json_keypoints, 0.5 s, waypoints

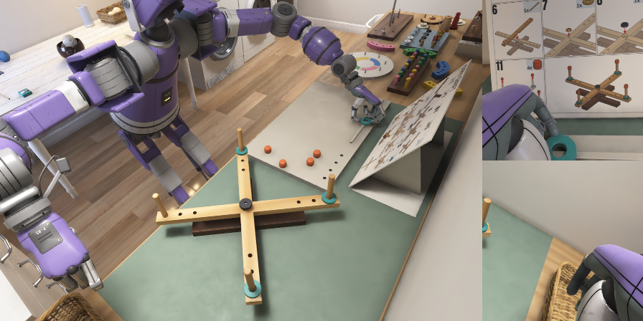R 471 -544 240, 0 0 -100, 99 -17 0, 29, tips 16 16 107, 16 77 108, 6 44 74, -10 40 66. L 642 381 23, 15 -43 -89, -94 -34 1, 18, tips 16 -24 106, 17 -71 107, 6 -44 70, -10 -41 61. Base. Camera 876 -542 736, -49 52 -70, 79 61 -10
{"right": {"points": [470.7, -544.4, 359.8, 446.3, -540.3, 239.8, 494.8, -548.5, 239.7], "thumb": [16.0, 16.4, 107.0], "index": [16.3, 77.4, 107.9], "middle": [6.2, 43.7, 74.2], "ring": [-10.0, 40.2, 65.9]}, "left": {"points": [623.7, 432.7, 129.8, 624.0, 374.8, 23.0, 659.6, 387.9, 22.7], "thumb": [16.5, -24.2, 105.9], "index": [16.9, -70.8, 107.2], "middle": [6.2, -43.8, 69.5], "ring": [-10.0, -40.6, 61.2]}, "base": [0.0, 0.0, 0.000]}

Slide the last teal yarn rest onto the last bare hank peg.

{"right": {"points": [470.0, -546.4, 359.9, 446.0, -540.5, 239.9, 494.6, -548.9, 240.0], "index": [16.2, 77.5, 107.9], "middle": [6.2, 43.7, 74.6], "ring": [-10.0, 40.1, 65.2]}, "left": {"points": [612.9, 417.0, 147.6, 621.7, 362.4, 40.4, 643.3, 370.4, 40.6], "thumb": [16.9, -26.9, 105.4], "index": [17.2, -68.1, 106.5], "middle": [6.2, -43.8, 66.0], "ring": [-10.0, -41.6, 57.8]}, "base": [-0.6, 0.9, 0.000]}
